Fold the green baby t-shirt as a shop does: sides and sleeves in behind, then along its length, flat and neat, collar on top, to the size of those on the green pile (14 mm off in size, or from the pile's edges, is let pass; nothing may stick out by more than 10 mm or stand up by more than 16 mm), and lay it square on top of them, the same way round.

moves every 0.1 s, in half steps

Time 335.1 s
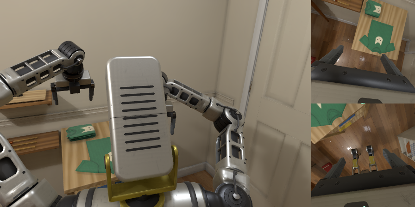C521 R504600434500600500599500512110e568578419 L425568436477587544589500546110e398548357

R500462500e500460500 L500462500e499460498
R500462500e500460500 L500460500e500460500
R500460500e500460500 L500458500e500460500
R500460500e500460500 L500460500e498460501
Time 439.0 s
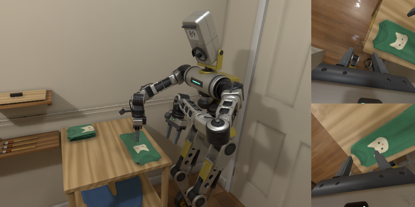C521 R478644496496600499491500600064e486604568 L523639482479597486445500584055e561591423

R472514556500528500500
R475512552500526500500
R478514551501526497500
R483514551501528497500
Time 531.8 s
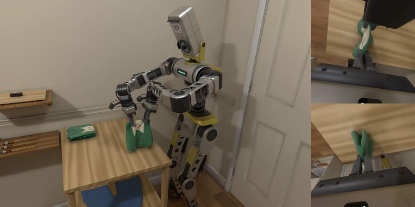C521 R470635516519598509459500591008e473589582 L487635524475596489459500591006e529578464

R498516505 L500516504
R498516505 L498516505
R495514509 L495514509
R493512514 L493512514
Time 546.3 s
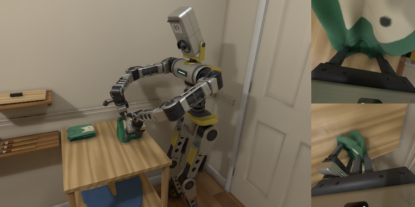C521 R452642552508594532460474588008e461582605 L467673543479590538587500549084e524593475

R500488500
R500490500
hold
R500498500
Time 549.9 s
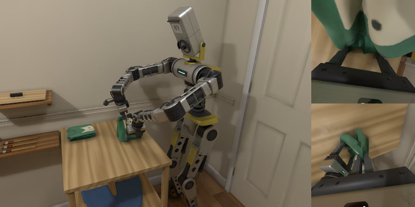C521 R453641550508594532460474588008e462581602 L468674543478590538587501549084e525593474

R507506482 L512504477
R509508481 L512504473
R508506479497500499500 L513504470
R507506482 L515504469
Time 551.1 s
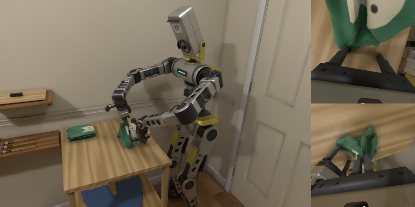C521 R458646539511596526460481590008e465585595 L476674525478590538587501549084e536591462

R507512486496500500500 L512504473
R507514486496500500500 L513504475
R505514487497500497500 L514504472
R505514487497500497500 L514504472
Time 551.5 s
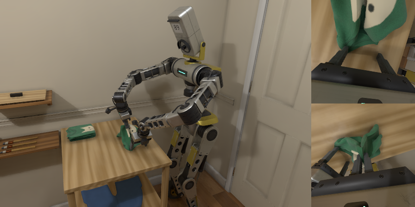C521 R459649535513597523460484590008e466586593 L478674519478590538587501549084e540590459

R505514487495498498500 L515502474
R506512489 L514504477
R504510489497500499500 L511504480
R503508492 L507504486
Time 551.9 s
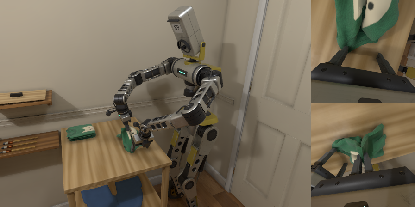C521 R460652533513597520459487590008e467588592 L480674515478590538587501549084e544589457

R501506497497500499500 L505504491
hold
R500500500 L504504498
hold
hold
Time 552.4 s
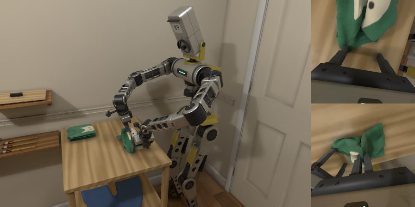C521 R461653532514597519459488590008e467588592 L481674513478590538587501549084e544589456

hold
hold
L500498500501496497503
L499494503501494497500
L495492504501490497497
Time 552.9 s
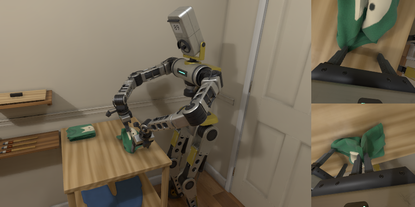C521 R461653532514597519459488590008e467588592 L481673513478590537586500552087e545589456

L494490507502486499494
L492494506502484499500
L492498506500482500500
L492500506500478500500e494498502
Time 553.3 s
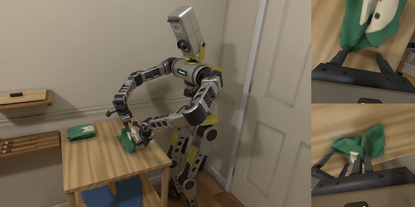C521 R461652532514597519459488590008e467588592 L479672515473590535578499562081e544589456

L492500508500474500500
L490500507500472500500
L492500506500472500503
L493500503500476500500
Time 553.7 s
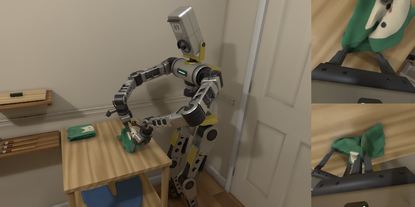C521 R461653532514597519459488590008e467588592 L477672516467590528563499577084e544590457

L493502503500480500495
L493504505500482500500
L493504505500486500500
L495504504500488500500
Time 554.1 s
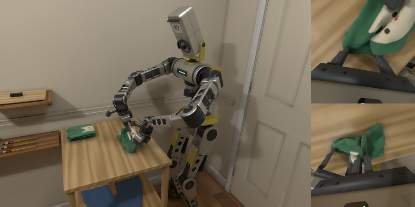C521 R461653532514597519459488590008e467588592 L476672517464590524553499585079e543593458

L497504503500490500500
L499504503500494500497
L498504501500496500509
hold
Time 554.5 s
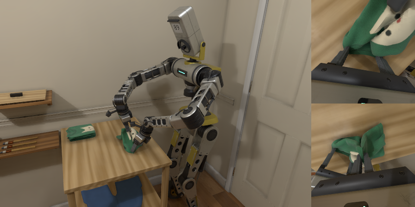C521 R461653532514597519459488590008e467588592 L475673517463590522550499587078e543594459

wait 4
L498502501
L498504501
hold
hold
hold
L500506500
hold
hold
hold
L501504502
hold
hold
hold
L500506500
hold
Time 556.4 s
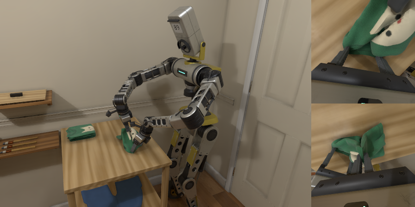C521 R461652532514597519459488590008e467588592 L475673517462590522549500587078e543595459

hold
hold
R499502498 L502506499502504499500
L504506498502510499500
R499502498 L507506495500518500500
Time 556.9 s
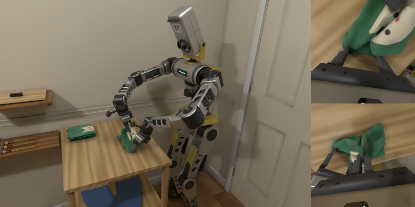C521 R461653532514597519459488590008e467588592 L476673517463590524554500584078e543594459

R499502498 L509506492500524500500
R501504497 L510506489502528499500
R500504496499502498500 L512506488501530497500
R500504496 L513506486499528498500
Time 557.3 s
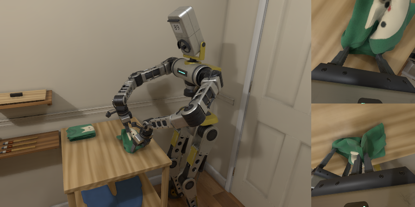C521 R461653532515597519460489591008e468589591 L478673515468590531570500571078e543591457

L513506486499526498500
R501504497 L513506486499524498500
R501504497498500501500 L512506486501522497500
R503506497 L510506487501520497500
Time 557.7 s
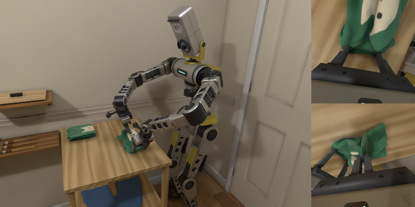C521 R461654531515597518460489591008e468589591 L480673513474590536582500558078e544589456

R500506496499500498500 L509506485499520498505
R500506496499500498500 L511506484499518498500
R502506495 L511506484499516498496
R503506497 L509506485501514497500
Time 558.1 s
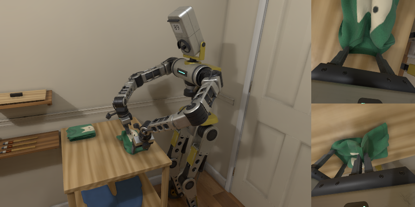C521 R461655530515597517460490591008e468590590 L481673510478590539588501548079e546588455

R503508497497500499500 L510506487501510497500
R502510495 L511506484499506498500
R501510493497500499500 L511506484499504498500
R503512492 L509506485
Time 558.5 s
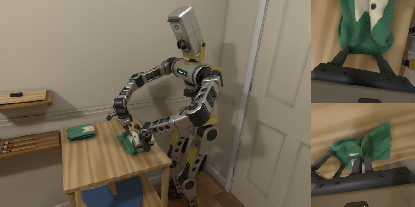C521 R462657529516597516460492591008e469591590 L482673507481590540591501542079e547588454

R503514492497500499500 L509506485499502498505e501494497
R503516492497500499500 L509506485
R503516492497500499500 L507506486
R503516492497500497500 L507506486501500497497
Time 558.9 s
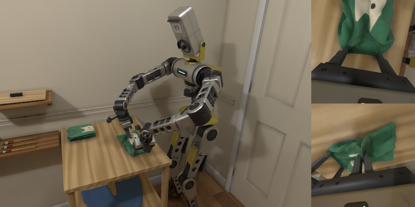C521 R463661527517598514459494591008e470593589 L484673505481590540591500542084e549587454

R502518495495500498500 L507506486
R502520495 L507506486
R502522495497500499500 L508506488498500496500
R502522495497498499500 L508506488
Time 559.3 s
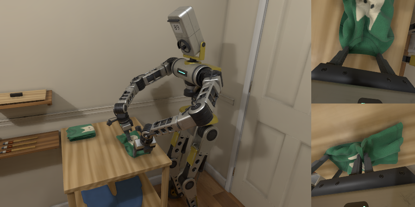C521 R463665526518598511459497591008e472595588 L485673502482590540591500541081e550587453

R501522493497500499500 L506506489
R501520493497500499500 L507506491
R502516495497500499500 L506506493
R501512497497500499500 L506506493
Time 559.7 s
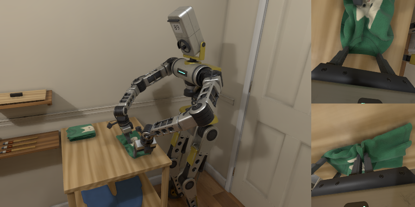C521 R464669525519598509459499591008e473597587 L485673501482590540591500541081e551587452

R501508497
R500504500
R500502500
hold
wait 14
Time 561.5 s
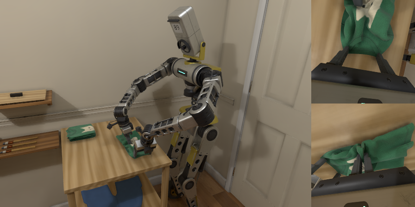C521 R464670525519598509459500591008e473598587 L485673500482590540591500541081e551587452

R500502500500500500504
hold
R500500500500500500521
hold
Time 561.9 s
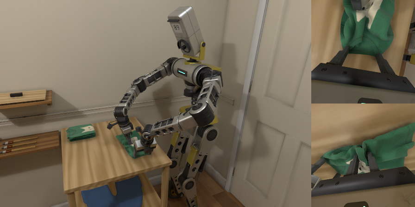C521 R464670525519598509459500591033e473598587 L485673500482590540591500541081e551587452

hold
hold
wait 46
R499502498500500500511
hold
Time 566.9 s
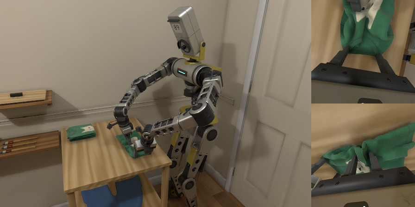C521 R464670525519598509459500591044e473598587 L485673500482590540591500541081e551587452

hold
R500500500
R500496500 L503506497
R500488500e493488503 L504506494
R498476501 L507506491
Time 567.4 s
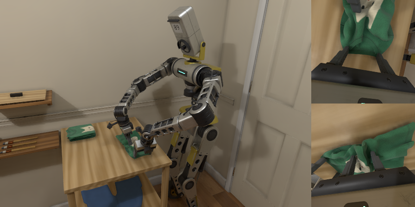C521 R464669525519598509459500591044e473597587 L485673500482590540591500541081e552587452

R499466503 L510506487
R501458502 L511506484
R500454500 L511506484
R499456503 L512506482
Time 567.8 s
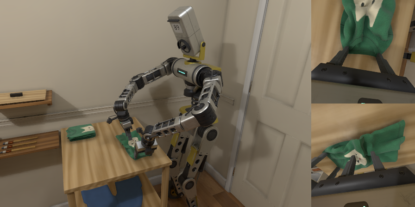C521 R464660525519598509459500591044e470593590 L487673497482590540591500541081e554587451

R498460501 L512506482
R499468503 L512506482
R498476505 L511506480
R498478505 L511506480
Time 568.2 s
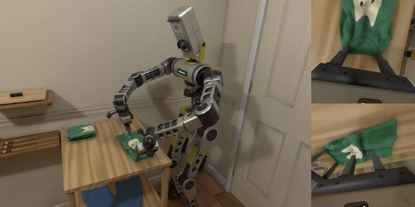C521 R463653526519598509459500591044e468590591 L488673494482590540591500541081e556586450

R501478506 L513506479
R500480509 L512506477
R498482510 L514506477
R500482509 L514506477
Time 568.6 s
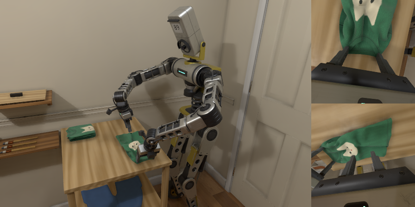C521 R463648528519598509459500591044e466588594 L490673489482590540591500541081e559586450

R500484509 L512506477
R498488510 L511506480
R500490509e492488508 L512506482
R501492506 L509506485
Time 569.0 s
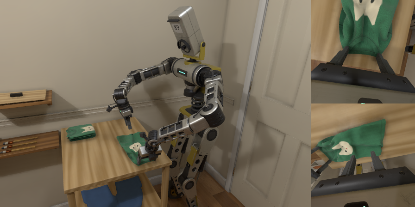C521 R463645530519598509459500591044e465586596 L492673485482590540591500541081e562586449

R500494504 L507506491
R499496503 L506506493
hold
hold
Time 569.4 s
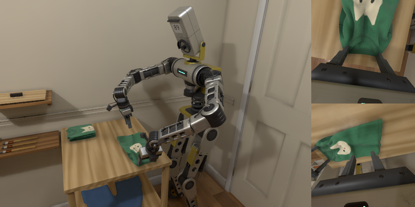C521 R463644531519598509459500591044e464585597 L493673484482590540591500541081e562586449

hold
L504500498
L504494498
L502484499497500497500e498484496
L498472501e496478495
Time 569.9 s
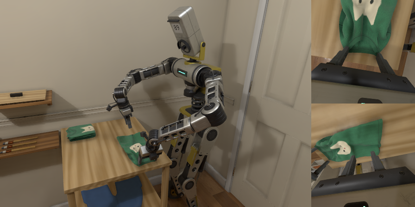C521 R463644531519598509459500591044e464586597 L493672484483590539591500541081e563584448

L498468501497500497500
L499468503497502497500
L496466506492506497500
L489464509489512496500
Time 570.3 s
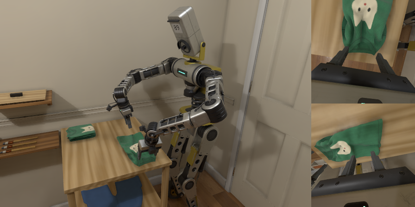C521 R463644531519598509459500591044e464586597 L492663484486593535592500539081e562580447

L479460518487522495500
L475458522485528496503
L473458523483530496500
L473462523483530496496
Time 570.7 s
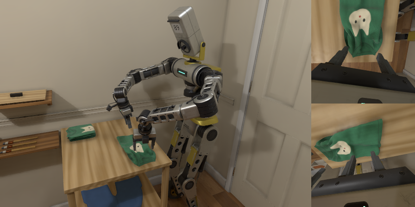C521 R463644531519598509459500591044e464586597 L487654489495596526598500518082e553576449

L477472517488524497500
L485482511492516497500
L493490505495508498500
hold
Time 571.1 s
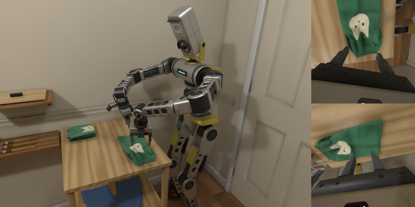C521 R463644531519598509459500591044e464586597 L484651491499598520600499508080e547574452

hold
hold
B496500500
B484500500
B469500500
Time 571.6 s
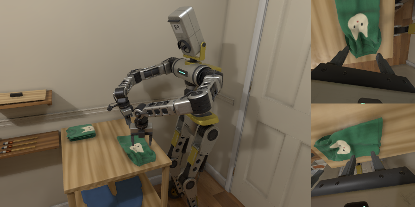C521 R465644532519598509459500591044e467586598 L486651492500598520600499508080e549574453

B455500501
B448500501
L501500502 B447500501
B454500500
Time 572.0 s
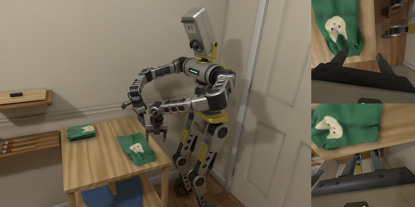C521 R483644539519598509459500591044e486586607 L504651500499598520600499508080e569574461

B466500500
B482500500
B495500503
B501500510
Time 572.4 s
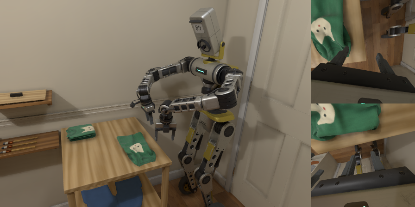C521 R495644544519598509459500591044e495586611 L516651505499598520600499509080e578574466

B502500521
B501500532
L502500499 B500500542
R501500497 L501500497 B499500551
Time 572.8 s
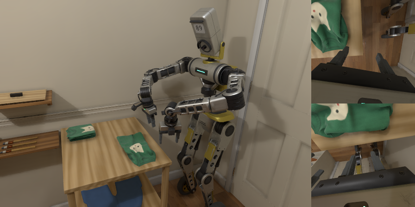C521 R498644535518598511450500587044e493586601 L523651497497598520598499518080e589574464

B499500559
R502500499500498500500 L502500499 B499500565
B500500570
B500500575
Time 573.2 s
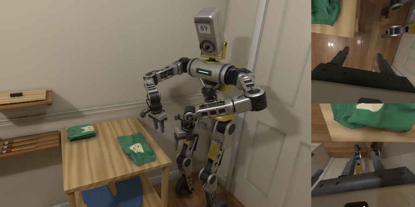C521 R509644519516598514436500577044e493586580 L540651486494598519594499534080e614574465

B500500578
R502500499 L502500499 B500500578
B500500577
B500500574
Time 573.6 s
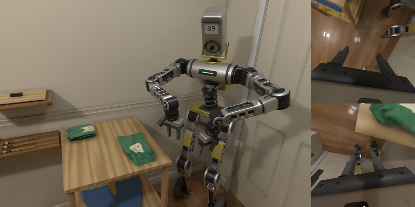C521 R531644498512598518418500557044e498586555 L569651474489598517582499558080e643574473

B500500570
B500500565
L498500501 B500500559
B500500551
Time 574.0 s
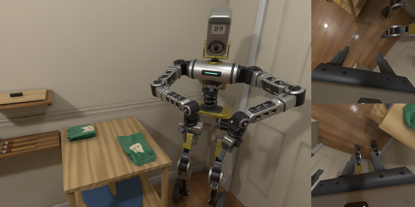C521 R551644486508598520408499539044e507586536 L593651471486598514568499573080e666574484

R498500501 B500500541
B500500531
L498500501 B500500521
R498500501 B500500510
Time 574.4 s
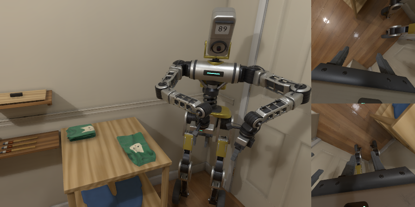C521 R561644482506598520405500530044e513586527 L605651471484598513560499580080e676574492

L497500499 B505500502
B516500499
B531500500
B544500500
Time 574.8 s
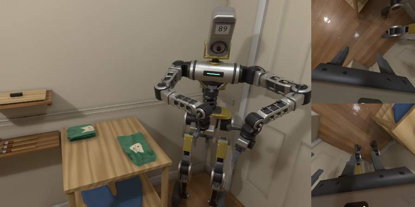C521 R560644476506598520404500529044e511586521 L603651465484598513560499580080e674574485

R498502496 L499502498 B553500500
B557500500
B558500500
B554500499
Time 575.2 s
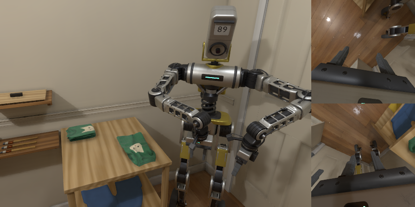C521 R552644452506598520404500529044e503586497 L595651442484598513560499580080e666574462

B547500499
B536500500
B523500500
B509500499
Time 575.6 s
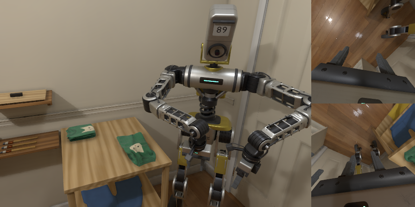C521 R547644437506598520404500530044e498586481 L590651426484598513560499580080e661574446

B501500495
B499500486
B499500474
R497502499500502500500 B500500463
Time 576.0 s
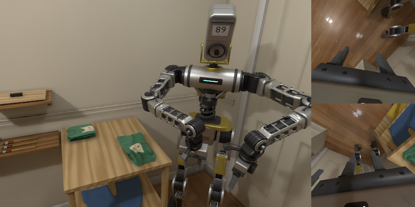C521 R542644438507598520406500534044e495586485 L585651425485598514564499577080e657574443

L498500501500502500500 B501500454
R498500501 B501500446
L497500499 B500500439
B500500432
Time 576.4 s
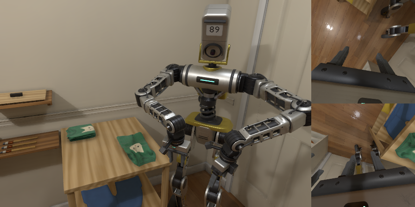C521 R525644446510598518413500549044e487586500 L566651426487598516576499565080e639574432

B500500427
B500500424
B500500422
B500500422
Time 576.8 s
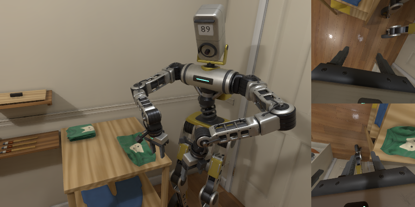C521 R505644462514598515427500568044e480586523 L539651434492598519589499546080e612574422

B500500423
B500500426
B500500430
B500500436
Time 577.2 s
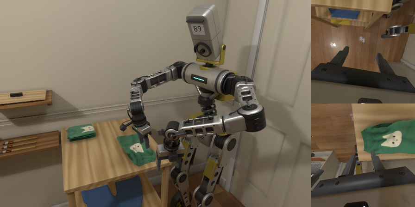C521 R488644482517598512444500583044e478586547 L515651446496598520597499524080e584574418

B500500442
B500500450
B500500459
L502500499 B500500470
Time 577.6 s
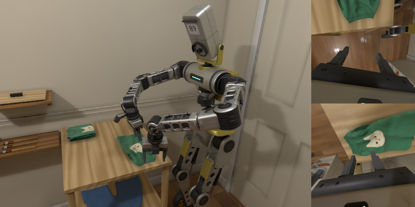C521 R480644496519598509456500590044e480586564 L502651457499598520599499510080e564574420

B500500480
B500500490
R501500497 L501500497
hold
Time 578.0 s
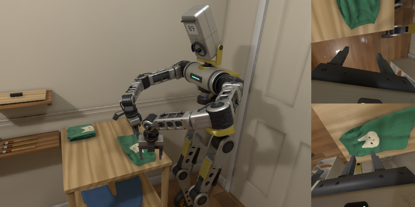C521 R478644501519598508461500592044e481586567 L498651461500598520600499505080e560574420

hold
hold
R497500503500504500500 L499498503
R495500509500508500500 L495498504500502500500
